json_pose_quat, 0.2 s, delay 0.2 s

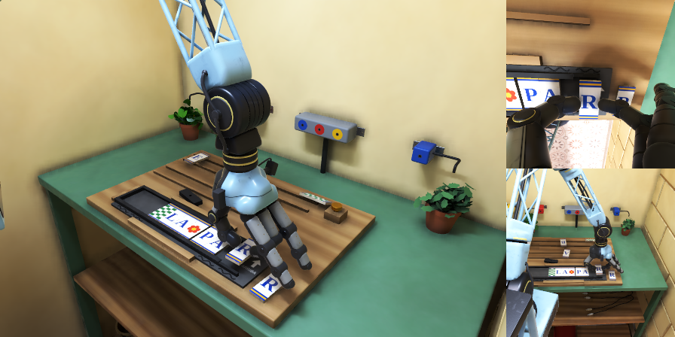R 532 -227 875, 2 -6 -100, 28 -96 6, 27, tips 0 -28 158, 30 112 167, 0 22 160, -30 117 163. Camera 231 -704 1330, 49 75 -45, 84 -55 1
{"arm": {"position": [0.532, -0.227, 0.875], "rotation": [0.031, 0.989, 0.144, 0.005], "gripper": 0.027, "thumb": [0.000, -0.028, 0.158], "index": [0.030, 0.112, 0.167], "middle": [0.000, 0.022, 0.160], "ring": [-0.030, 0.117, 0.163]}}

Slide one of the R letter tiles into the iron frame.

{"arm": {"position": [0.532, -0.227, 0.870], "rotation": [0.027, 0.989, 0.145, 0.017], "gripper": 0.012, "thumb": [0.000, -0.026, 0.157], "middle": [0.000, 0.018, 0.159], "ring": [-0.030, 0.117, 0.164]}}
